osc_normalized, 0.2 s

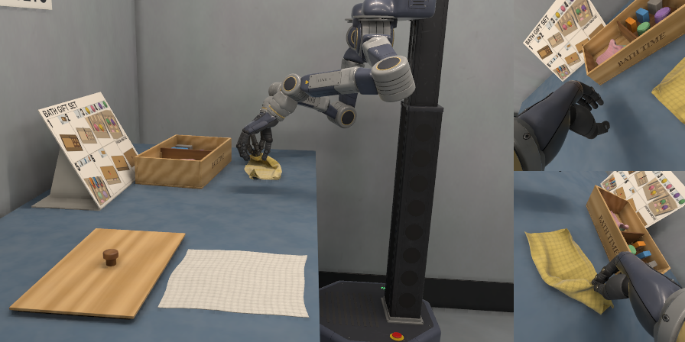R 437 16 51, -5 2 -100, 78 62 -3, 0, tips 12 42 124, 21 49 125, 5 54 126, -13 47 122, -28 49 109. L 416 313 109, 0 0 -100, -100 -1 0, 35, tips 15 -22 125, 21 -72 125, 4 -72 125, -13 -73 122, -27 -75 109. Base. Camera 268 1873 475, 9 -96 -26, -100 -10 2

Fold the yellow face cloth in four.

[0.037, 0.082, 0.007, -0.004, 0.000, 0.197, 1.00, 0.000, 0.000, 0.000, 0.000, 0.000, 0.000, 0.000, 0.000, 0.000, 0.000, 0.000, 0.000, 0.000, 0.000, 0.000, 0.000, 0.000, 0.000, 0.000, 0.000, 0.000, 0.26, 0.000, 0.000, 0.000, 0.000, 0.000, 0.000, 0.000, 0.000, 0.000, 0.000, 0.000, 0.000, 0.000, 0.000, 0.000, 0.000, 0.000, 0.000]
